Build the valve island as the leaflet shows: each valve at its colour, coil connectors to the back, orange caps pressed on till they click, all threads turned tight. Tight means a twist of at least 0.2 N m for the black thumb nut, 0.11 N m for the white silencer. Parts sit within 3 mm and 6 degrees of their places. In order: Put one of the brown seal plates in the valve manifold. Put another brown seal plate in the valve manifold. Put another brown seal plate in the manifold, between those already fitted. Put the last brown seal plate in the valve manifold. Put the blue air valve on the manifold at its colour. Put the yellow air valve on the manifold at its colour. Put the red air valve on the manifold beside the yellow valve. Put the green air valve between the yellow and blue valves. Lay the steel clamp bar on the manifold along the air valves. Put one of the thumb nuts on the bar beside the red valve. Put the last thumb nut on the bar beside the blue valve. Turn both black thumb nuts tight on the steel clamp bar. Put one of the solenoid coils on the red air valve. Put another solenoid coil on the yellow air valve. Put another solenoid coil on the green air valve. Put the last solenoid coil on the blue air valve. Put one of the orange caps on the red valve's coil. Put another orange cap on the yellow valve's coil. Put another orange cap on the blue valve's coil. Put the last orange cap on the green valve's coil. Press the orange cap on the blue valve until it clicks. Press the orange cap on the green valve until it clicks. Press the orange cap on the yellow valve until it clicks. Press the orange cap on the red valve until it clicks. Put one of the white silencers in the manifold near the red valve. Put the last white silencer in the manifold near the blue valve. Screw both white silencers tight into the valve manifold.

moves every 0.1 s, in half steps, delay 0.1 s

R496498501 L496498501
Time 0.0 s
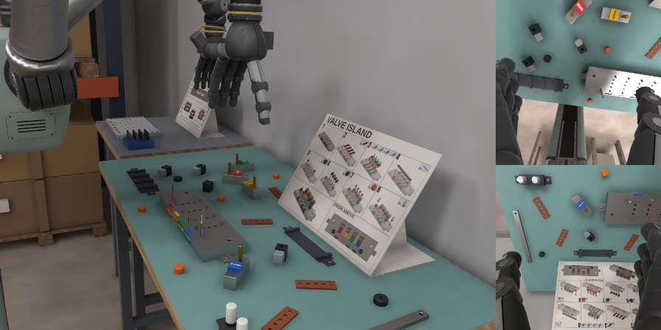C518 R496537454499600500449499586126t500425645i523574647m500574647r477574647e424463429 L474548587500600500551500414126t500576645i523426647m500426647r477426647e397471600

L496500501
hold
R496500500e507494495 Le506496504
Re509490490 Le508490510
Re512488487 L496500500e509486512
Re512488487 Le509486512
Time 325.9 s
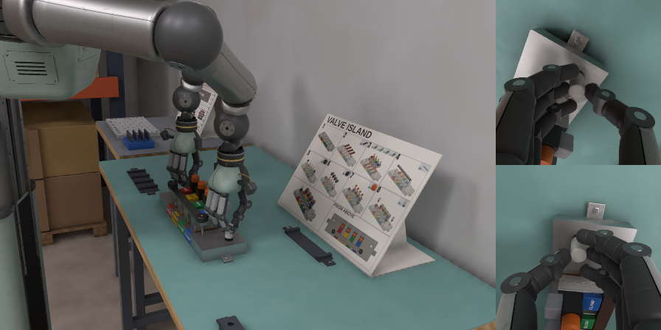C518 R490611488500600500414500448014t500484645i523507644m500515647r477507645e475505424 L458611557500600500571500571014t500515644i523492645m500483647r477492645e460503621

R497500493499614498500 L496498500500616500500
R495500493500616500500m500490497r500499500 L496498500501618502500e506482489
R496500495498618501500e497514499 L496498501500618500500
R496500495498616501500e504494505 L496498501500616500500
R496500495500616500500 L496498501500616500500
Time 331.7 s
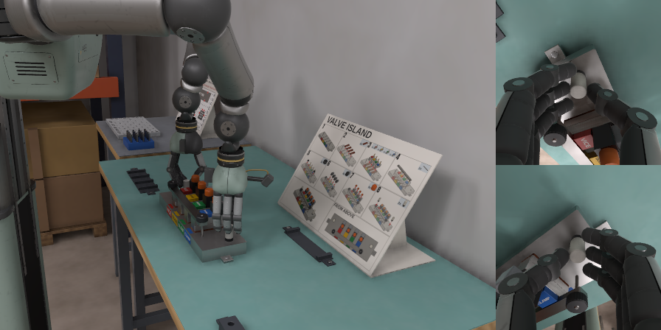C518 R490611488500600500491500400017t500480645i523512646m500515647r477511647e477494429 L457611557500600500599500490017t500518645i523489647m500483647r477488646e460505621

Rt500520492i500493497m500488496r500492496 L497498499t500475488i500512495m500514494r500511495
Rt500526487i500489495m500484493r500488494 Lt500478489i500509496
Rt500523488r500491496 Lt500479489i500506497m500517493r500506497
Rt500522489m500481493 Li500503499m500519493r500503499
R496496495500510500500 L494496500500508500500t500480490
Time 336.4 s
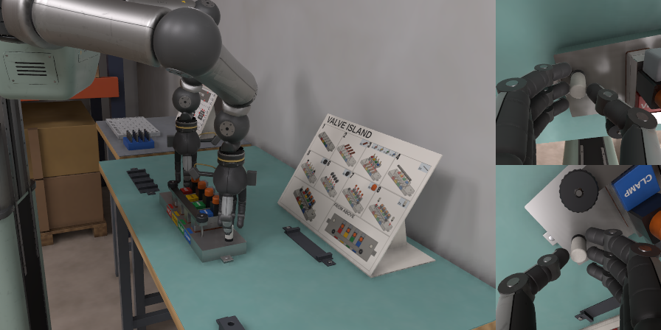C518 R490611488500600500512500599018t500481645i523516646m500517647r477516647e474506423 L457611557500600500518500402017t500518645i523484647m500483647r477483646e462499618

R497500499500574500500t500499500i500495500m500500499r500495500 L498500501500574500500t500499500i500505500m500500499r500504501
R497500499500588500500t500504498i500499499m500495498r500498499 L496500501500588500500t500500499i500504500m500500499r500504500
R498498501499592498500t500513495i500495498m500489497r500495498e498514501 L496498501500592500500t500497499i500501500m500503499r500500499e504482490
R498498501499592498500t500523489i500491496m500485495r500491495e501502504 L498498501500592500500t500487495i500504498m500508498r500504498
R498498501500584500500t500524488i500490496m500483494r500490496e504490505 L498498501498584501500t500478490i500509496m500513496r500508496
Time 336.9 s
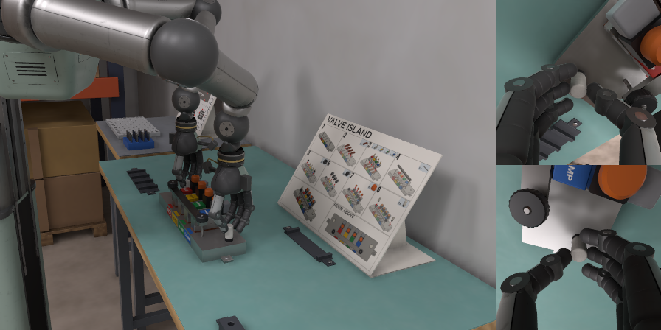C518 R490611488500600500574500567014t500485644i523510645m500516647r477509645e473510422 L457611557500600501449501414016t500517645i523489647m500484647r477488646e463496616

R497496503500554500500i500492496m500481493 L498498501498554501500t500473486i500512494m500516494r500511495
R499496507i500496498m500479492r500496498 Lt500475487m500518494
Rt500520490i500498499r500497499 Lt500477488i500504498m500520493r500505499
R501496508502500499500t500519490i500499500m500478491 L502498506t500479489i500501500r500501500
Rr500499500 Lt500480490i500499501r500500501
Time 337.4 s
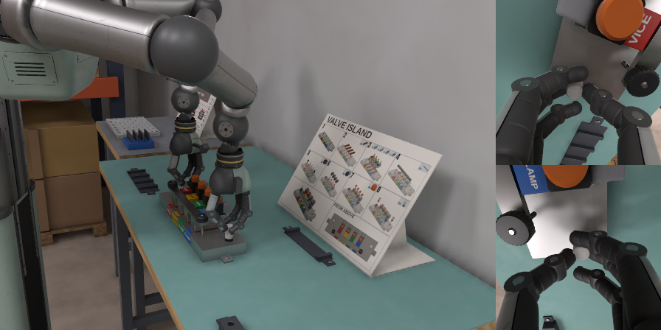C518 R490611487500600499592500540011t500489643i523500641m500517648r477499641e474509423 L457611556500600500424500435013t500512644i523501641m500482647r477499642e464494614

Rt500519491 Lt500481491m500520493r500499501
Rt500514493m500483494 Lt500486493m500515495
Rt500505498m500494498 Lt500495498m500505499r500500499
R501496508500498500500t500500499i500501500m500501500 Lt500500499m500499500
Rt500500499r500501500
R499496509t500500499i500502500m500501500r500502500 L500498504t500500499i500499500m500499500r500499500
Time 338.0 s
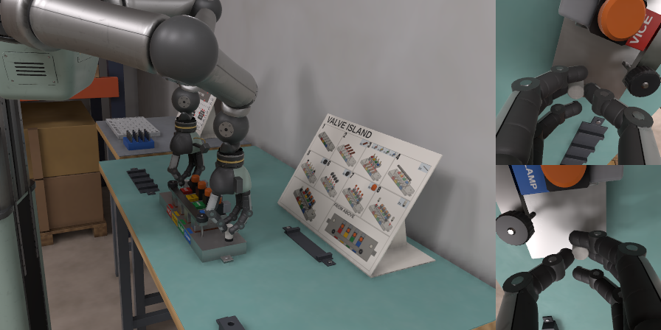C518 R490611487500600500592500540015t500486644i523500641m500518648r477499641e473509422 L457611556500600500424500435016t500515645i523500642m500481648r477499641e464494615

Ri500502500m500501500 Li500498500m500498500r500498501
R499492507t500499500i500504501m500503500r500504501 L500494504t500501499i500496500m500496500r500496501
R500476504t500494500i500512503m500506500r500512503 L499480503t500505499i500488502m500494499r500489502
R499456503t500489500i500518504m500508499r500519504e502474499 L499462503t500510499i500482503m500493499r500483503
R496440501t500485501i500520504m500509499r500520504e505448502 L498444501t500513500i500480504m500491499r500481504
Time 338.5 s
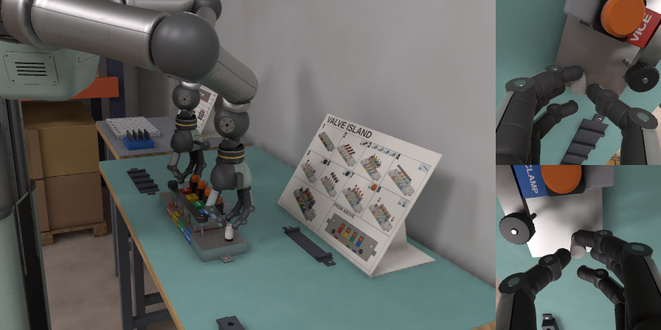C518 R490608488500600500591500540023t500482644i523508643m500522648r477507643e474508422 L458608557500600500424500435025t500519644i523493643m500477647r477491643e463493615

R496428501500492500500t500486500i500518502m500510499r500519502e507430501 L497430499500496500500t500513501i500481503m500490500r500482503
R499420498500462500500t500487501i500516502m500511500r500517502e501420502 L496412500502478499500t500512501i500484502m500489500r500484502
R500424494500432500500t500488501i500515501m500511500r500515501e495426498 L496402500502456499500t500511501i500485501m500489500r500486501
R500448494500412500500t500490500i500512500m500509500r500512500e494448496 L496422501500432500500t500510500i500488500m500490500r500488500
R499478492499404503500t500494500m500505500e497476499 L496458501500414500500i500492500m500495500
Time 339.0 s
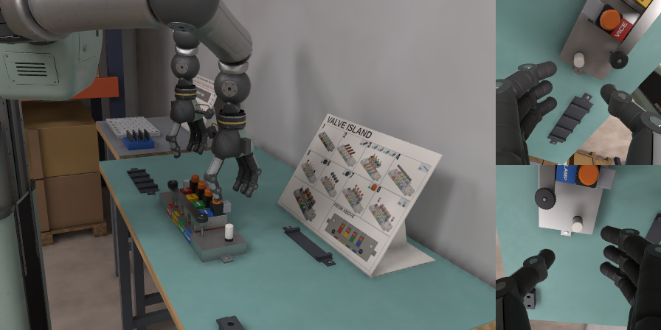C518 R490589487501600500571499570057t500463645i523535647m500538647r477534647e473490421 L457586557501600500442501419057t500536645i523466647m500462647r477466647e459477619

R503490490498400501500m500501500r500504500e497482499 L497482503500404500500
R505492491500398500500e497480503 L498494501500402500500m500501500
R501490491500398500500 L496498501500402500500m500502500
R501488491500398500500 L494496502500402500500t500501500e499506503
R501490491499398498500 L494496502500402500500
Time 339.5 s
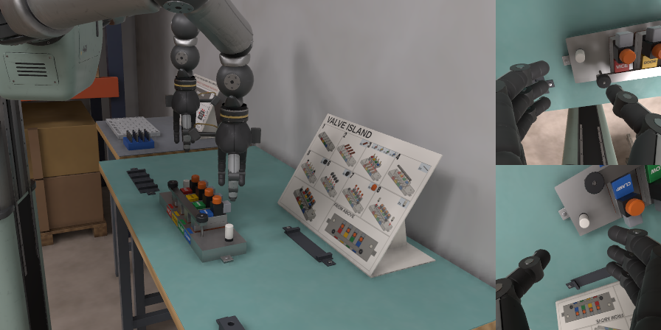C518 R491586485500600500483500599064t500459645i523540646m500540647r477540647e472483420 L457582557500600500529500404064t500541645i523461647m500459647r477460647e457476621

R501490491499398498500 L494496502500402500500
R501490491498396501500 L496498501502402499500e501504502
R501488493500398500500 L496498501502404499500
R501490491500398500500 L496496501500404500500
R501490491499398498500 L494496502499404498500
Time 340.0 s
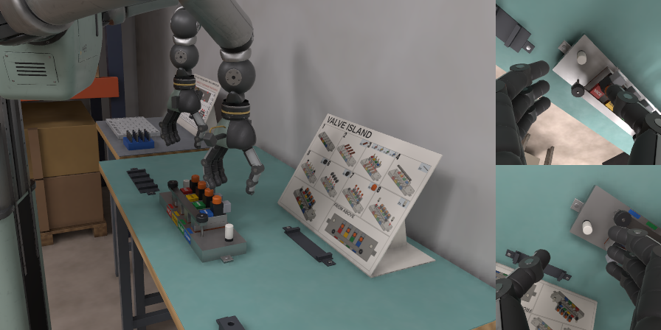C518 R492584482500600500409500541064t500459645i523540646m500540647r477540647e470479419 L456582558500600500594500466064t500541645i523461647m500460647r477460647e457477622

R501490493499404498500 L495498504501408497500e500502500
R500490494500412500500 L495498504500416500500
R500492494500430500500 L496498501500434500500
R500494496500452500500 L498498501500454500500
R499496498500474500500 L497498499500476500500
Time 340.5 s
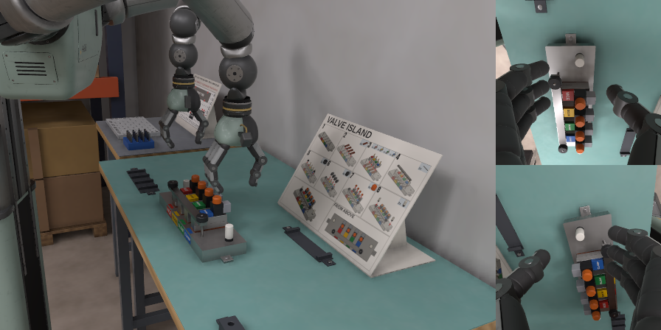C518 R493582480500600500407500464064t500459645i523540646m500540647r477540647e469475418 L456581559500600500592500539064t500541645i523461647m500460647r477460647e456478624

hold
hold
hold
hold
hold
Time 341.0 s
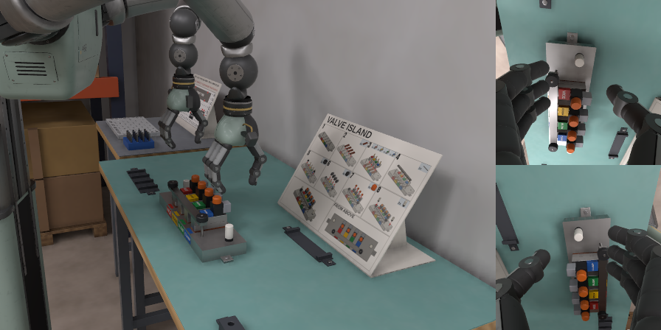C518 R493582480500600500410500457064t500459645i523540646m500540647r477540647e469475418 L456581558500600500589500545064t500541645i523461647m500460647r477460647e456479624

hold
hold
hold
hold
hold
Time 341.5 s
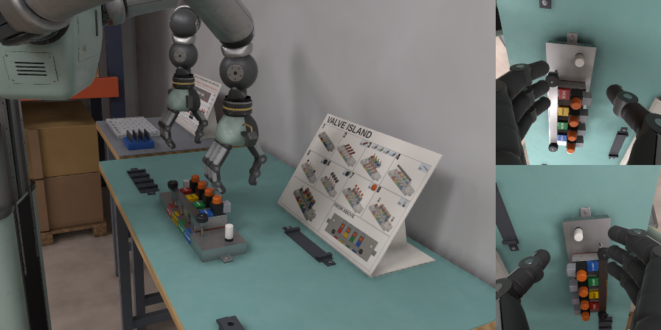C518 R493582480500600500410500457064t500459645i523540646m500540647r477540647e469475418 L456581558500600500589500545064t500541645i523461647m500460647r477460647e456479624

done
